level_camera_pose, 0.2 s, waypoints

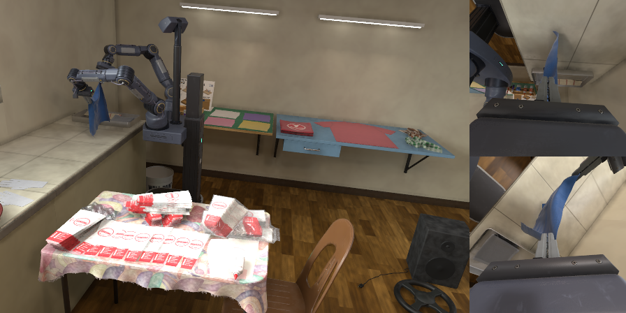R -867 469 2444, -17 91 -37, -71 -37 -60, 2. L -880 561 2230, 9 79 60, -99 0 16, 2. Base. Camera 823, 3 36 93, 100 -8 0
R283617861483591463429463440002 L280640808509579560401500516002 B500500500

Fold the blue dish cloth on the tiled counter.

R285620862487589457414469461000 L279637807509582556401500516000
